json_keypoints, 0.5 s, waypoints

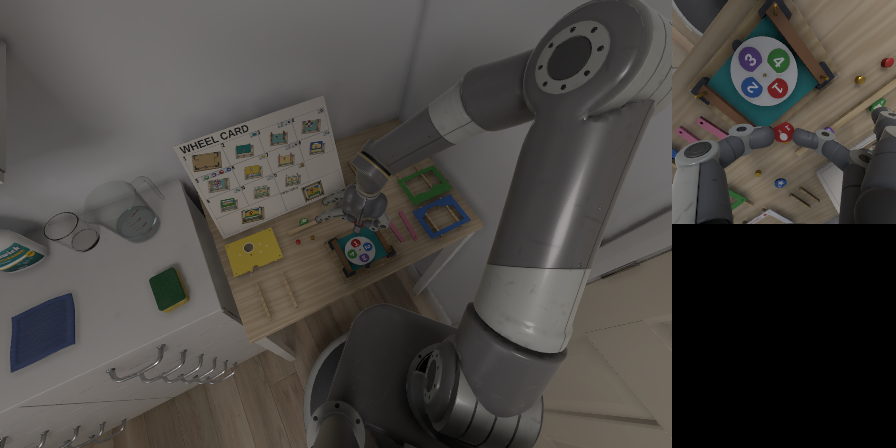R 421 264 66, 0 7 -100, -3 100 7, 21, tips 0 -23 158, 30 113 166, 0 20 160, -30 112 166. Base. Head 20 62. Camera 0 179 860, 44 16 -88, 35 -94 0
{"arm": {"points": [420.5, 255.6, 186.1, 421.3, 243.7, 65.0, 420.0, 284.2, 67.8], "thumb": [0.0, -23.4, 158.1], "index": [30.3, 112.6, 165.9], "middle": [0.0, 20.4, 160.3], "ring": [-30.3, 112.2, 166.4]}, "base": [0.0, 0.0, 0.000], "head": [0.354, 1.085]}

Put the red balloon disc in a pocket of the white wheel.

{"arm": {"points": [376.7, 245.8, 169.9, 377.3, 242.7, 49.3, 371.2, 267.5, 51.3], "thumb": [0.0, -21.4, 157.1], "index": [30.3, 112.2, 166.1], "middle": [0.0, 17.6, 159.1], "ring": [-30.3, 111.8, 166.6]}, "base": [-0.1, 0.0, 0.000]}
